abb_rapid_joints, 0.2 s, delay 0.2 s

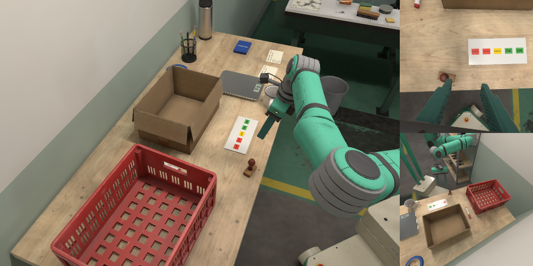R joints -7 106 84 128 87 80 -68, 354 -390 177, 15 -19 -97, -82 -58 -2, 54. Camera 854 217 953, -27 -64 -72, -92 39 0
MoveAbsJ [-7.1,106.5,84.1,128.2,87.0,79.7,-68.1], vmax, fine, tool0;
g_MoveTo 53.5;

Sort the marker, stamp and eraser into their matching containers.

MoveAbsJ [-16.1,101.9,89.1,133.3,97.4,75.8,-69.4], vmax, fine, tool0;
g_MoveTo 53.4;
